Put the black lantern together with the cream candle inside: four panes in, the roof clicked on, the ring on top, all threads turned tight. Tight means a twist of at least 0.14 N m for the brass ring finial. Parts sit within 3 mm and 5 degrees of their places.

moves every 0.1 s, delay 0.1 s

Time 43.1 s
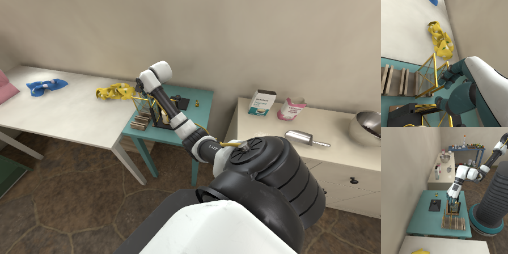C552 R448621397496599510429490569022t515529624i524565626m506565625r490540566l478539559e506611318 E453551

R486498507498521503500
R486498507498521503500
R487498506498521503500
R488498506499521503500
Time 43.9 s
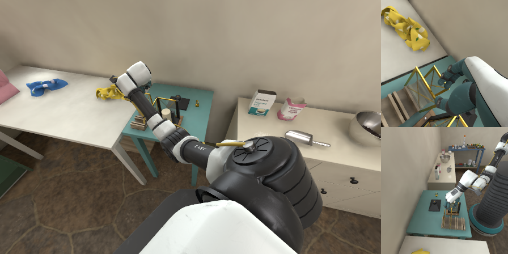C552 R439621403491599507478491597022t515529624i524565626m506565625r490540566l478539559e490605314 E453551

R491500503500521503500
R492500503500521504500
R493501502500520504500
R495501502501519504500
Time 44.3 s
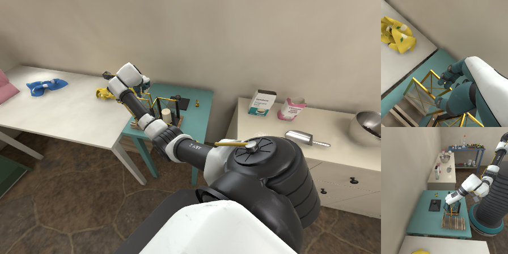C552 R435622405488599510509491599022t515529624i524565626m506565625r490540566l478539559e484600314 E453551

R496503501501516503500
R497506500501511502500
R498506500500507501500
hold
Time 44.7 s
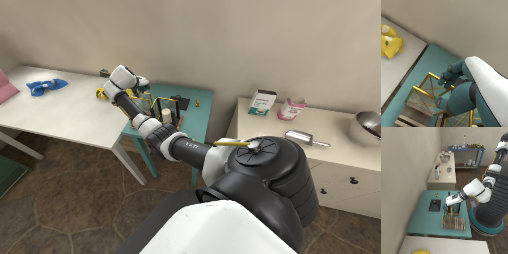C552 R434625406487598512525491596022t515529624i524565626m506565625r490540566l478539559e481598313 E453551

hold
hold
R499505495
R497511492t500505500i500493500m500495500
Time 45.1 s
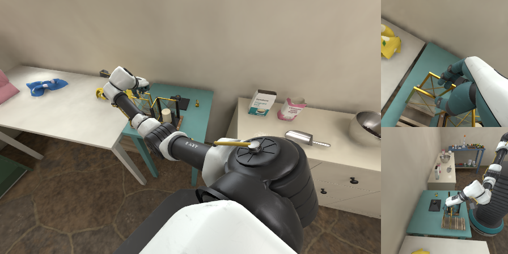C552 R434626406487598513527491596022t515529624i524565626m506565625r490540566l478539559e481598313 E453551

R497517494
R499516499t500505500i500493499m500495500
R501516502t500505500i500492499m500495500
R501514502t500505500m500495500
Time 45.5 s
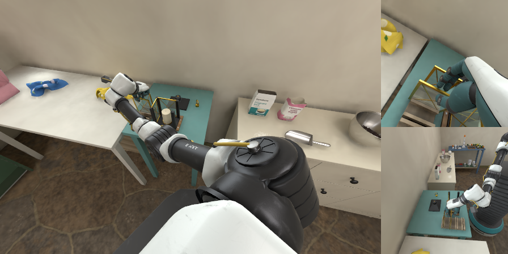C552 R433633406487598512527491596006t515535625i524555625m506558626r490540566l478539559e481599312 E453551

R500509500t500505500i500495500m500495500
R500502499t500505500i500496500m500494500
Rt500500499i499500500m500494500
Rt502521491i497489495m499491495r500500499l501500499
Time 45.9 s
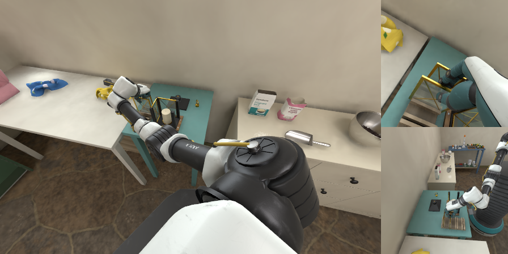C552 R433635406487598512527491596001t515537625i524553626m507553626r490540566l478539559e481599312 E453551

Rt506540477i494480489m498484488r500500497l501500497
Rt509551462i493474484m498477482
Rt509550464r500500497
Ri492474485m498477484r500500497l500500498
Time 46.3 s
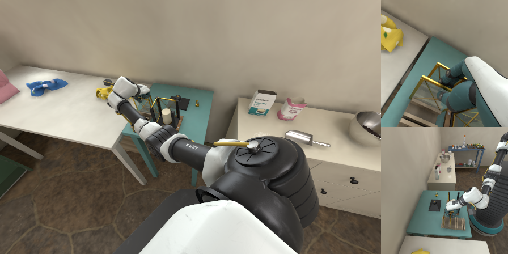C552 R433635406487598512527491596000t515540623i524552625m506552624r490540563l479540557e482599312 E453551

Rt509548465i493473484m498477484l500500498
Rr500500497l500500498
R500496498r500500497l501501498
R500487498
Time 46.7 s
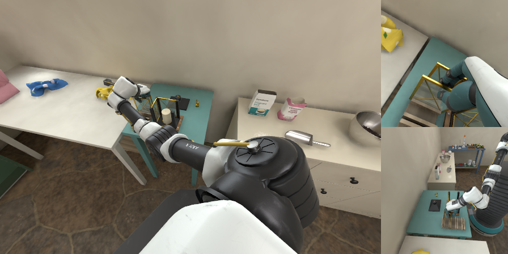C552 R433635406487598512527491596000t515540623i523552625m506553624r490540560l479540554e482599312 E453551

R500474499r500501497l500501498
R500458499
R500448498
R500442498r499501499l500501499
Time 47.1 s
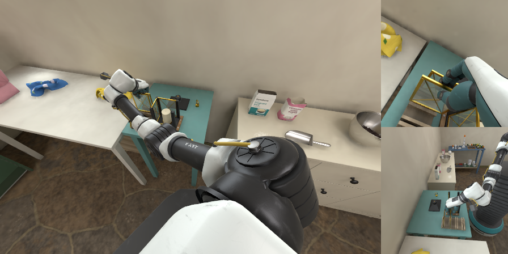C552 R433620406487598513527491596000t515540623i523552625m506553624r490541557l479541552e480597313 E453551

R501440497
R505440495500499499500
R510441491r500502499l500500499
R520451484501499500500
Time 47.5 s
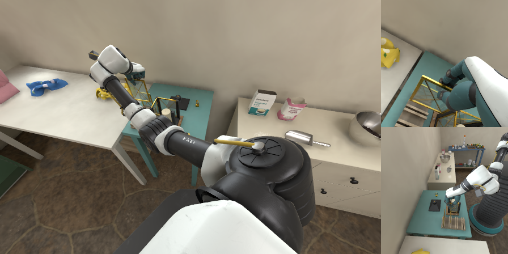C552 R435600405488598513526491596000t515540623i523552625m506553624r490542556l478542551e477590316 E453551

R528462477501499500500
R537477469
R542488465
R545499463
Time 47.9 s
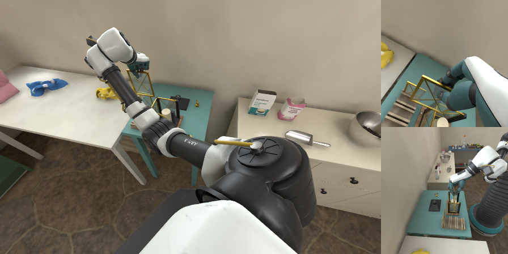C552 R447590395487598514525490596000t515540623i523552625m506553624r490543556l478542551e481597314 E453551

R544504465500499499500
R539507468
R533508473
R523510480
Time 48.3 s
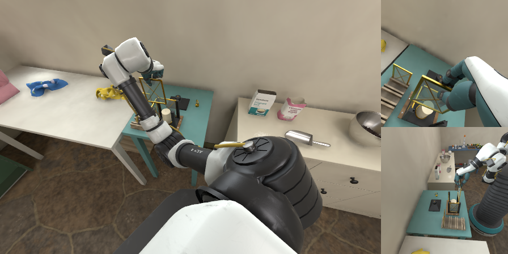C552 R462592383487598514524490596000t515540623i523552625m506553624r490543556l478542551e490609309 E453551

R515511487
R507508493
hold
hold
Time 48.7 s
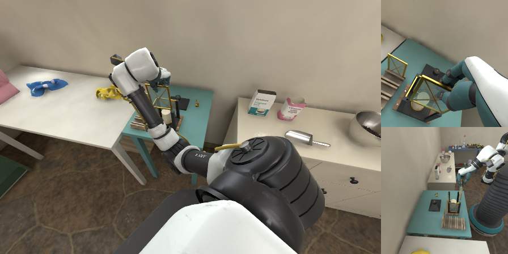C552 R466596380488598513524490597000t515540623i523552625m506553624r490543556l478542551e493613307 E453551

hold
R500499498500500501500
R499501499501500502500
R499503499501500503500
R499503499
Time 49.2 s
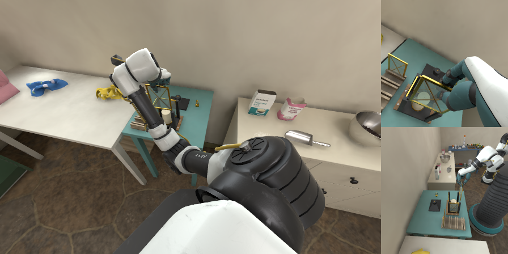C552 R466597380486598514524490596000t515540623i523552625m506553624r490543556l478542551e494613307 E453551

R499502499
R499503499
R500504498
R500504498
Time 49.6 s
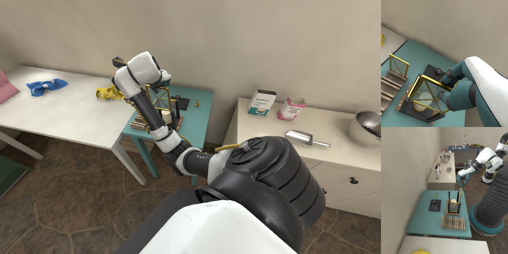C552 R466599380485598514524490596000t515540623i523552625m506553624r490543556l478542551e495615306 E453551

R500503498
R500502499t509547466i493472483
hold
hold
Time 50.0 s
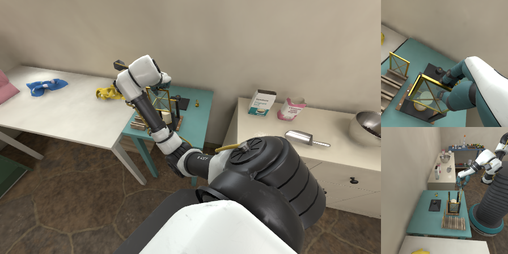C552 R466601380485598514524490596000t515540623i523552625m506553624r490543556l478542551e496615305 E453551

hold
R500499498
R500505498e501508501
R500515498e501517502
R500524498e501526501
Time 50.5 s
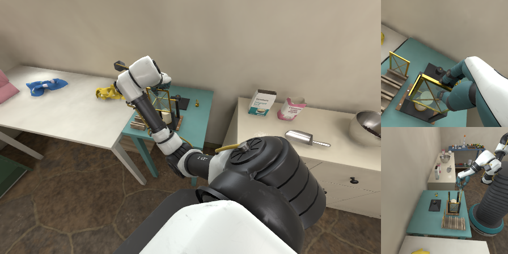C552 R466602380485598514524490596000t515540623i523552625m506553624r490543556l478542551e497616305 E453551

R500528499e502529500
R500524499e501527502
R500523498e500526502
R500520498e499525504
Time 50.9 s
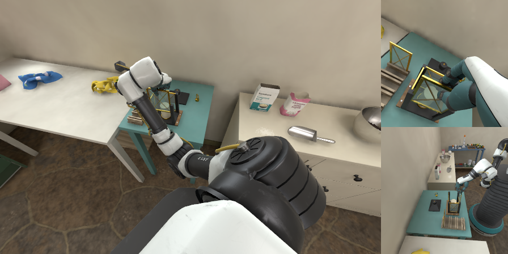C553 R468603379485598514524490596000t515540623i523552625m506553624r490543556l478542551e499617303 E453551

R500520498e499525504
R500517498e498524505
R500511498e496520507
Re497511506
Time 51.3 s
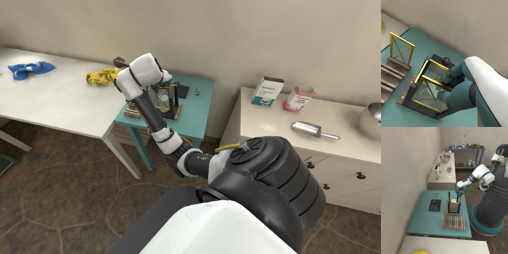C554 R470601376485598514525490596000t515540623i523552625m506553624r490543556l478542551e500616302 E453551

hold
hold
hold
hold
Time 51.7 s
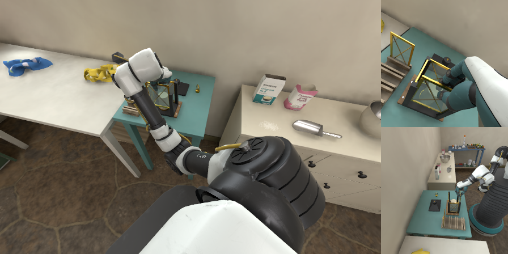C554 R470599376485598514525490596000t515540623i523552625m506553624r490543556l478542551e499616303 E453551

R500501498
R500508499
R500516499
R500521499
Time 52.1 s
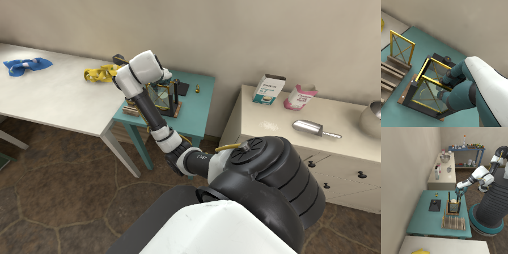C554 R470603376485598514525490596000t515540623i523552625m506553624r490543556l478542551e501617301 E453551

R500522499t506538478i494478488m498482489
R500519498500500501500t502514495i498492497m499494497
R500513498t500499500i500501500m500501500
R500505499t500497500i500503500m500503500
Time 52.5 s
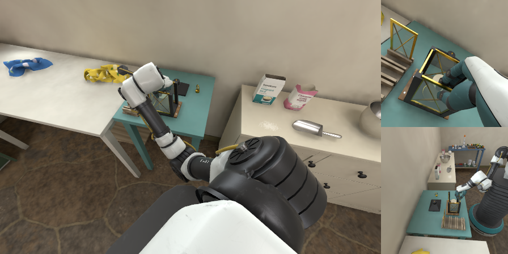C554 R470611376484598514525490596001t515538624i524554626m506554625r490543556l478542551e505621298 E453551

Rt500496500i500505500m500504500
Rt500494500i500508500m500507500r500498504l500499504
Rr500499504l500499503
Ri500504500r500498507l501498505
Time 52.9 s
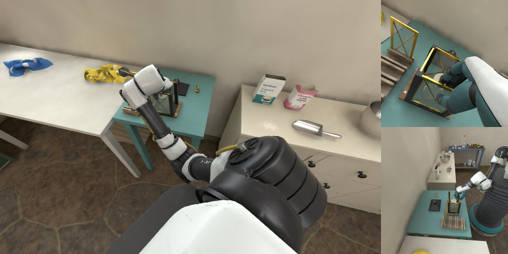C554 R470611376484598514525490596013t515533624i524561625m506560625r490542559l478541553e505621298 E453551

R500492498t500499500i500501500r500499504l500500503
R500480498r500500503l500501503
R498468500500500499500t500496501i500504500m500504501r500500502l500500502
R495462504499500498500m500504500r500500502
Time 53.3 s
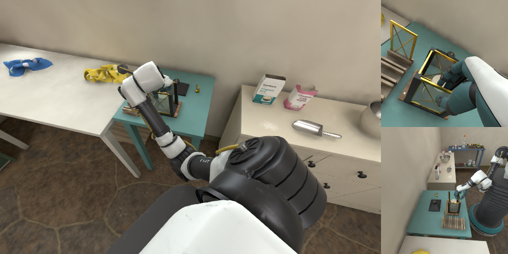C554 R470605377484598514525490596016t515531624i524562625m506562625r490541563l478541557e502618301 E453551

R488465513499500497500i500503500r500500502
R478473526499501496500r500500502l501500501
R469484537499501495500
R464493543498501495500r500499501
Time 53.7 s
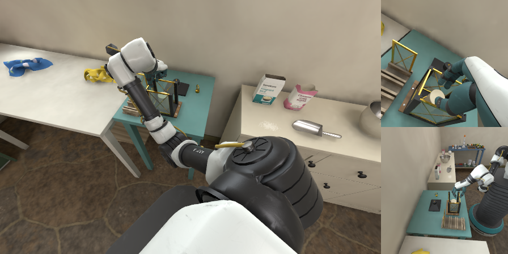C554 R461595388491599512525491596022t514528625i524565625m506565625r490541566l479540559e492607310 E453551

R462500545499501495500l500499501
R463504545499501495500
R465506541499500495500
R470507536500500496500
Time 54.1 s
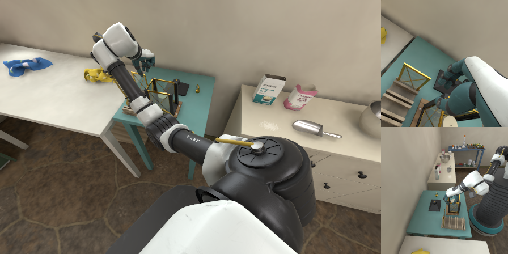C554 R449596403497600509525492596022t514528625i524565625m506566625r490540566l478539559e483591317 E453551

R474508531500501496500
R480511524500501497500
R485512517500501498500
R492510509
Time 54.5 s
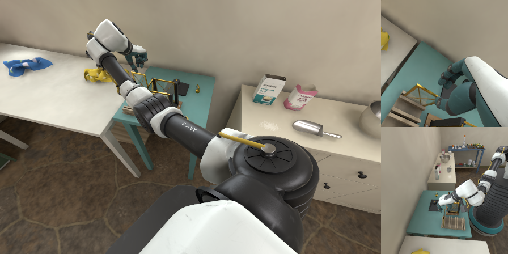C554 R441601413502600508526492596022t514528625i524565625m506566625r490540566l478539559e478577322 E453551

hold
hold
hold
hold
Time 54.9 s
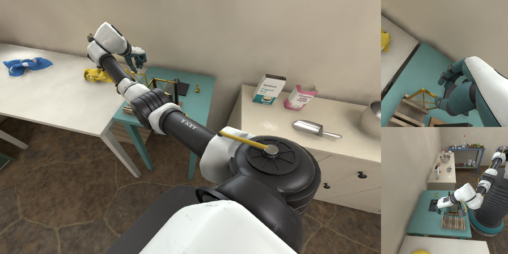C554 R440602414502600508526491596022t514528625i524565625m506566625r490540566l478539559e478576322 E453551

R500505496500499500500
R500512493t501507500i500495500m500496500
R501518495
R501517499t500506500i500494500m500495500
